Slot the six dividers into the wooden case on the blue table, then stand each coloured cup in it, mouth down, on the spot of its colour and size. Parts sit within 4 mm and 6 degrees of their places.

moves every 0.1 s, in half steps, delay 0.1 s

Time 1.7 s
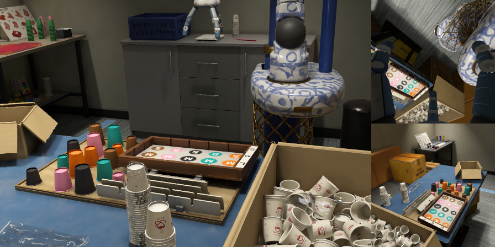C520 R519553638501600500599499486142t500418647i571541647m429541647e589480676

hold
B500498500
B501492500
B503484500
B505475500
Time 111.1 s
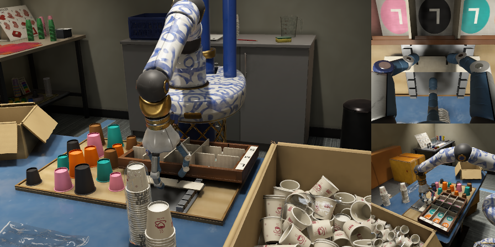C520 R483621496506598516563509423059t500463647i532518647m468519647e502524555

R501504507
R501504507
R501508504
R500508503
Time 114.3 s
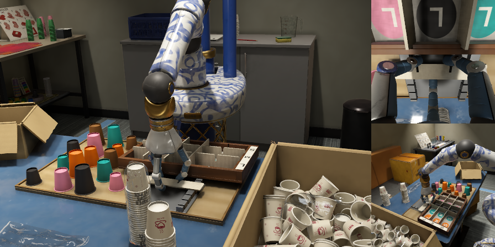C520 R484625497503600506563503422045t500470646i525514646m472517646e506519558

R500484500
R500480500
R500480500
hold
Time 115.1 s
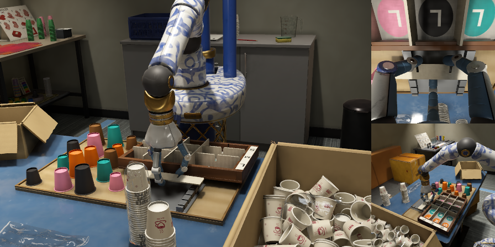C520 R484621497503600506563503422045t500470646i525514646m472516646e506517559

R500488500
R501476501500502500500
R505462506500510500500
R512452510500520500500m508494498
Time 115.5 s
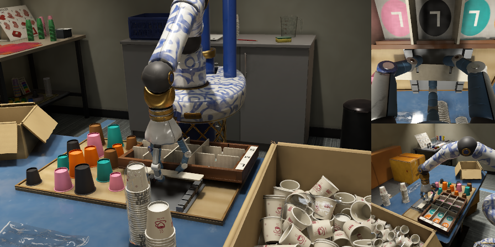C520 R484618497503600506562503421041t500472645i524515645m475513645e506515560

R521456513499530499500t500503499i497496499m504499500
R526468516499534499500t500497502i504500502m496504503
R518482510500522500500
R508494503500508500500
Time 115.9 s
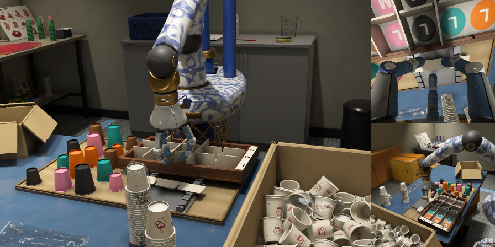C520 R488610500504600504544502410037t500473646i523514645m477513645e509509564

hold
hold
R499506499500498500500
R496512496499496501500t500494500i505503500m495503500
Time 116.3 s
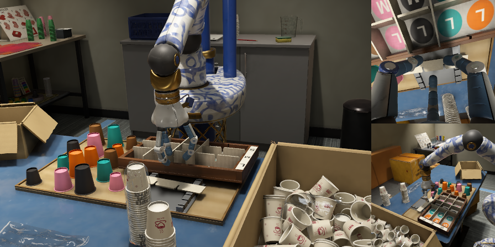C520 R489610500504600504543502410044t500470647i526515647m474515647e510508565

R493518490497490503500t500491500i508505500m492505500
R489520486496484504500
R486522483496482504500
R486522483494484503500i502501500
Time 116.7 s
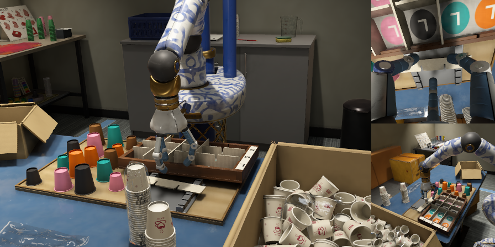C520 R487614498502600502551501414060t500462647i533519647m467519647e509510563

R492528488494488503500
R496536496497494503500
R499532499
R499522499
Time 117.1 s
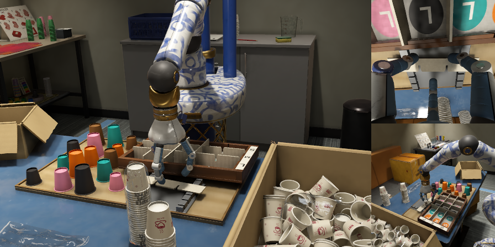C520 R485621495500600500556500417062t500461647i533520647m466520647e508515560

R499510501
hold
hold
hold
R500504500
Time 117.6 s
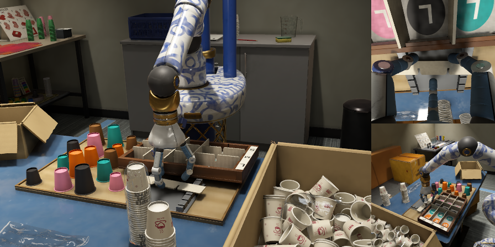C520 R485622496500600500556500417062t500461647i533520647m466520647e508515560

R501510499
R501514499
R500514500
R500514500
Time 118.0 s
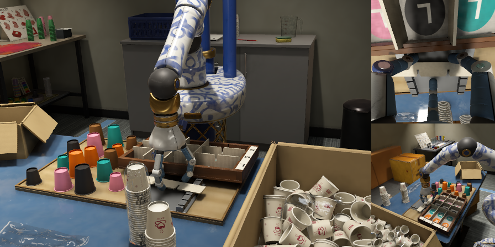C520 R485624495500600500556500417062t500461647i533520647m466520647e508516559

R500512500
R500508500
hold
hold
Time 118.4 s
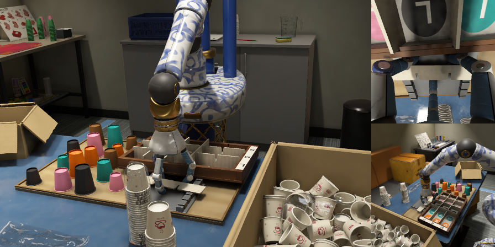C520 R485626495500600500556500417062t500461647i533520647m466520647e507518559

Rt500506500i496497500m504497500
hold
Rt500506500m504497500
Rt500504500i496497500m505498500
Ri496497500m504498500
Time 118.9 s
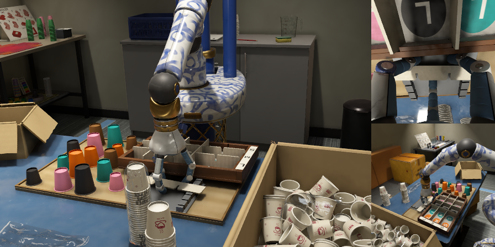C520 R485626495500600500556500417054t500466647i532519647m470517647e507518559

Ri499499500m501500500
Rt500505499i496498499m503498499
Rm503498499
Ri496498499m504498499
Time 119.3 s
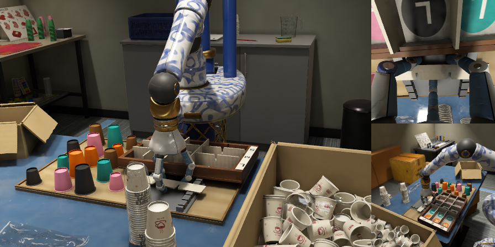C520 R485626496500600500556500417050t500468647i530517647m472516647e507518559

Rt500503499i497498499m503498499
Rt500502499
Rt500501500
Rt500499500i500500501m500500501
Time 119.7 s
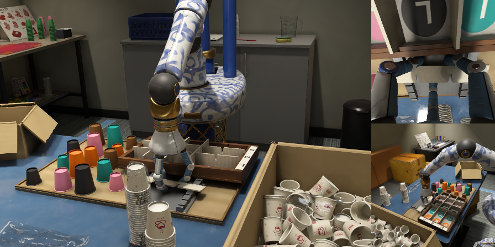C520 R485626495500600500556500417042t500472646i526515646m476514646e507518559

R500498500497498500500i501501501m499501501
R500498500493496501500
R499498499490496504500
R499498499489496505500
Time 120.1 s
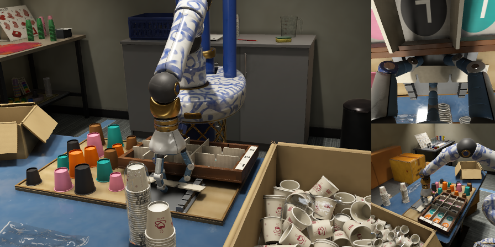C520 R485626495500600498558498418043t500471646i526515646m475515646e507517559

R499498499487496507500t500499500i501501500m499500500
R500498497489498505500
R500498497493498504500
Rt500501500i499500500m501500500
